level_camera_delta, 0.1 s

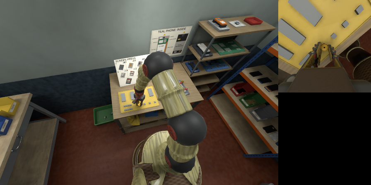R 4 927 453, 0 100 0, 84 0 -54, 24. Base. Camera 966, 0 84 54, 100 0 0

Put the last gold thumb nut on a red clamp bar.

R500490500500500500493 B500500500
